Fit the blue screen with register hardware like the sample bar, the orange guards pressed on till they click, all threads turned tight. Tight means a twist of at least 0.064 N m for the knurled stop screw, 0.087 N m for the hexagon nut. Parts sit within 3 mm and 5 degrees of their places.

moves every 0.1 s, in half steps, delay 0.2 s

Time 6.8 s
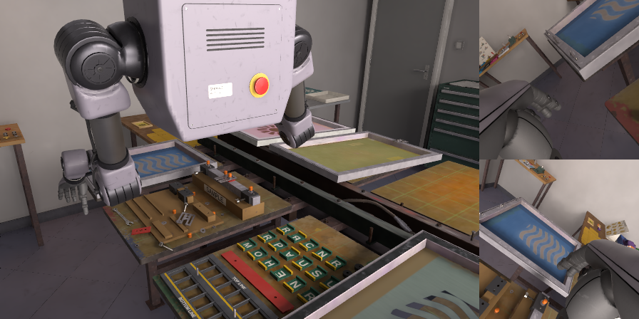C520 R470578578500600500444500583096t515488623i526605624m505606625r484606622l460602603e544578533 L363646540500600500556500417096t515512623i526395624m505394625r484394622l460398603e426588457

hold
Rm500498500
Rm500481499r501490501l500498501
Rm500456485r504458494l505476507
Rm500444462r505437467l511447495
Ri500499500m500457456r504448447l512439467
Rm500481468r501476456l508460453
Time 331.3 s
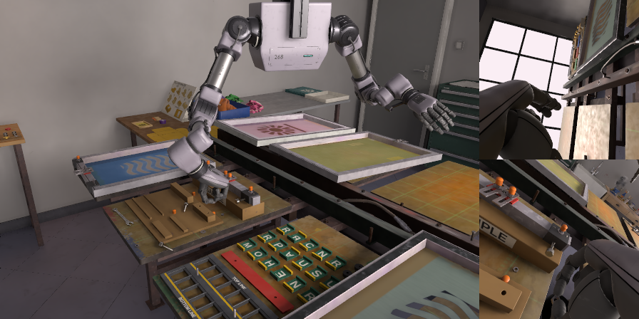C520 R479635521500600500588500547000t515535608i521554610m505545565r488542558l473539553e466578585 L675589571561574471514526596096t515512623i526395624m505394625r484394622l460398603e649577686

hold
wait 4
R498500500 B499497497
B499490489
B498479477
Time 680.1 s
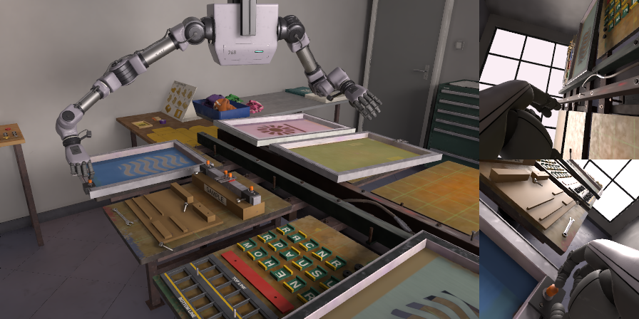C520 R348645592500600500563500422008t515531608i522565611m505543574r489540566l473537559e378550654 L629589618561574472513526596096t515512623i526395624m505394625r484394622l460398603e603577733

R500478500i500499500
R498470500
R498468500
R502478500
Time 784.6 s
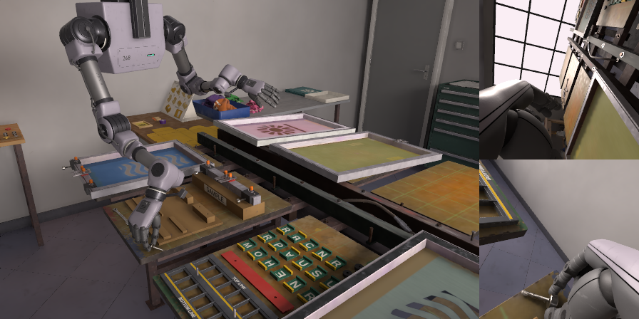C520 R431656493500600500449500414006t515531624i521559626m505544574r489540566l473538560e388588572 L532589668565574518449526582096t515512623i526395624m505394625r484394622l460398603e437577739

R500496500t501509498m500500497r500500497
R500490500m500500497r500500497l500500498
R500482500t502508498m500500497l500500498
R500478500i499492497m500500497r500500497l500500498
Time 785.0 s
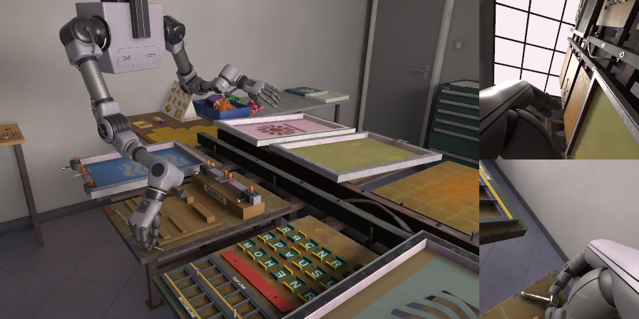C520 R431656493500600500449500414004t514532624i521558626m505544571r489540563l473538557e388588572 L532589668565574518449526582096t515512623i526395624m505394625r484394622l460398603e437577739

R500470500
R500456500m500500497r500501497l500501498
R500450500
R500456500m500500497r500501498l500501498
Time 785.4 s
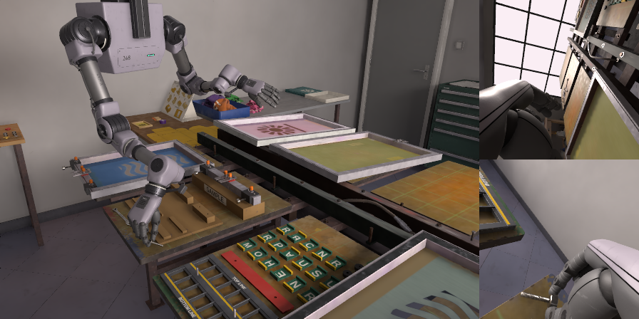C520 R431651493500600500449500414004t514532624i521558625m505544567r489540559l473538554e387588573 L532589668565574518449526582096t515512623i526395624m505394625r484394622l460398603e437577739

R500470500
hold
Rm500501498r500502499l500501499
hold
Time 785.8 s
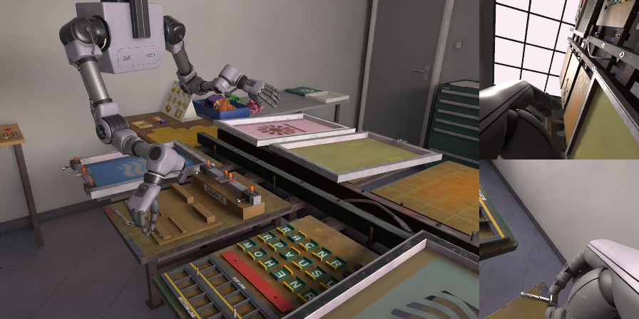C520 R431642493500600500449500414004t514532624i521558625m505544564r488541557l473539552e386589574 L532589668565574518449526582096t515512623i526395624m505394625r484394622l460398603e437577739

hold
B496500500
B486501500
B472503500
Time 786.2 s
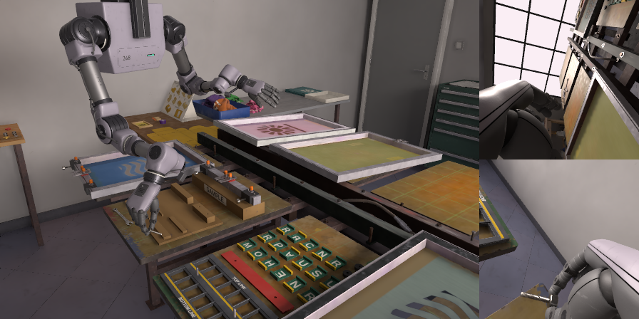C520 R431642493500600500449500414005t514532624i521558625m505545562r488543556l472540551e386589574 L532589668565574518449526582096t515512623i526395624m505394625r484394622l460398603e437577739

B459505500
B448506500
B440506499
B436506499
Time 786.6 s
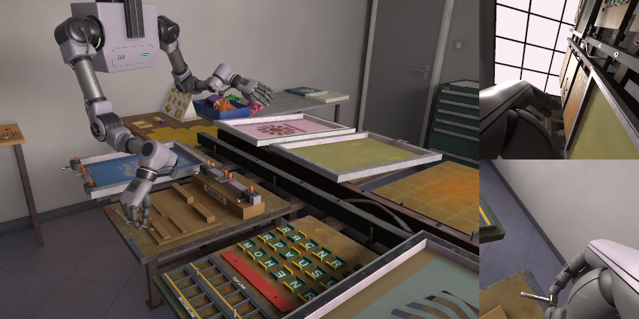C520 R422642501500600500449500414005t514532624i521558625m505545562r488543556l472540551e379589580 L523589677565574518448526582096t515512623i526395624m505394625r484394622l460398603e430577746

B437506500
B443506500
B451505500
B463504500
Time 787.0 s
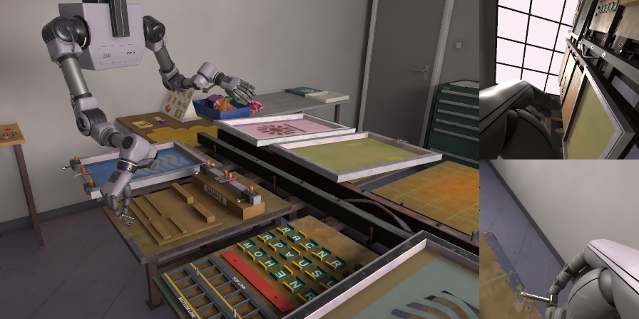C520 R402642519500600500449500414005t514532624i521558625m505545562r488543556l472540551e360589597 L503589694565574518449526582096t515512623i526395624m505394625r484394622l460398603e411577763

B477502500
hold
hold
hold
